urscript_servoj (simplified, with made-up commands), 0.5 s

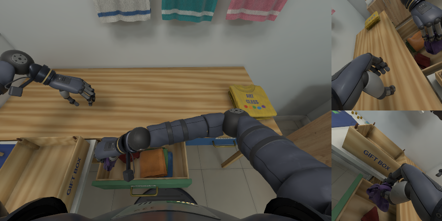R joints 57 4 -97 104 42 -39 18, 279 234 849, 0 27 -96, -2 96 27, 7, tips 15 34 125, 22 55 126, 5 56 127, -13 49 122, -27 49 109. L joints 57 70 -57 90 114 -78 -69, 483 350 953, -1 0 -100, -12 99 0, 40, tips 15 -19 124, 21 -74 125, 4 -74 125, -12 -75 122, -27 -77 109. Torso joints 701. Base. Head 0 54. Camera 123 1 1402, 58 0 -81, 0 -100 0
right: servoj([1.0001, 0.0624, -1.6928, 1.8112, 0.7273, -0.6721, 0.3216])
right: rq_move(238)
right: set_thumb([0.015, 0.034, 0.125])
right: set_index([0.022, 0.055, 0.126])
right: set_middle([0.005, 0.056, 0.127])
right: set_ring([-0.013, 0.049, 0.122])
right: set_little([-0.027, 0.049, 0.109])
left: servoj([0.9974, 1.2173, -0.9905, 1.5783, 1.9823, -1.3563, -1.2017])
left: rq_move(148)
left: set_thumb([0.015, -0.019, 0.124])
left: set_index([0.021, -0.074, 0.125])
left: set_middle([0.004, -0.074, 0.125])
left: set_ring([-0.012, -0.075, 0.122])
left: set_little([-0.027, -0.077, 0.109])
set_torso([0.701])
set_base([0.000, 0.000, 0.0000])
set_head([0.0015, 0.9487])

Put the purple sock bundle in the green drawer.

right: servoj([0.8814, 0.0300, -1.7691, 1.6464, 0.6318, -0.5361, 0.2857])
right: rq_move(255)
right: set_thumb([0.019, 0.066, 0.111])
right: set_index([0.020, 0.036, 0.118])
right: set_middle([0.005, 0.044, 0.121])
right: set_ring([-0.012, 0.047, 0.121])
left: servoj([0.9962, 1.2172, -0.9908, 1.5778, 1.9826, -1.3551, -1.2029])
left: rq_move(149)
left: set_index([0.021, -0.074, 0.126])
left: set_middle([0.004, -0.075, 0.125])
left: set_little([-0.027, -0.076, 0.109])
